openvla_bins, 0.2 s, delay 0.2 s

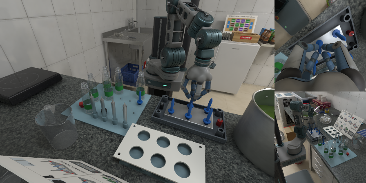R 272 21 657, 0 86 51, -20 50 -84, 19, tips 0 -19 157, 19 0 157, 0 19 158, -19 0 157. Base. Camera 484, 1 -84 -55

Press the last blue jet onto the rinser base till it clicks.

105 116 116 131 140 137 44 128 128 128 128 128 128 128 128 128 128 128 128 128 128 128
